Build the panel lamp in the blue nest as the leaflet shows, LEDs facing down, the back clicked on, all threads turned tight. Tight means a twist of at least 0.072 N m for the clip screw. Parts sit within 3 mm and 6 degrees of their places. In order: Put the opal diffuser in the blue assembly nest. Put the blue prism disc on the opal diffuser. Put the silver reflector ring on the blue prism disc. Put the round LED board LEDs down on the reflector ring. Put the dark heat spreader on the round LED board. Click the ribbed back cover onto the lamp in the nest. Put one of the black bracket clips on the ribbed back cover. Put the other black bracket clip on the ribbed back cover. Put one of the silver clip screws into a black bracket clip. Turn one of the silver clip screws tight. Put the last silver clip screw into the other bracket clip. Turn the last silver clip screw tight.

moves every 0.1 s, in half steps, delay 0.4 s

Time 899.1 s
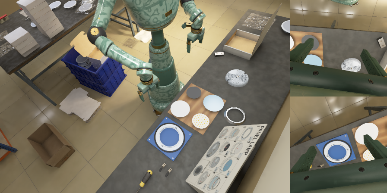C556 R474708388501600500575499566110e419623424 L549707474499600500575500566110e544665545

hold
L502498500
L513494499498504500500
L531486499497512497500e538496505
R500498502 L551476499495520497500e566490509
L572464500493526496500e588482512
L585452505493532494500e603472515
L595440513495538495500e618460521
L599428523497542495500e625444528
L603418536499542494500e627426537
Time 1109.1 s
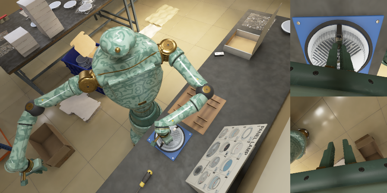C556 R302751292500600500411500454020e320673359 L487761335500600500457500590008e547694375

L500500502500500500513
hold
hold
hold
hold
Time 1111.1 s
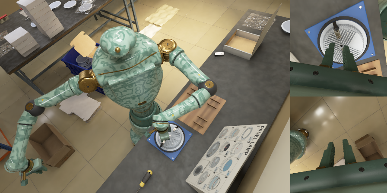C556 R302751292500600500411500454020e320674359 L487740334500600500478500598021e549680372

hold
hold
hold
hold
hold
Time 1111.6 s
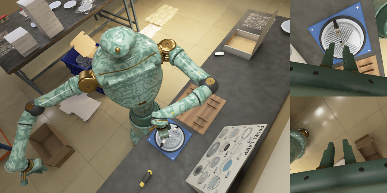C556 R302751292500600500411500454020e320674359 L487736335500600500478500598021e549677372

hold
hold
hold
hold
hold
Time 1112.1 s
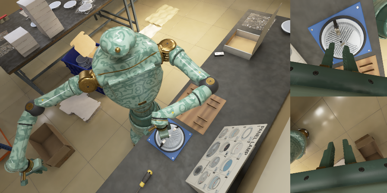C556 R302751292500600500411500454020e320673359 L487736335500600500478500598021e549678372

done
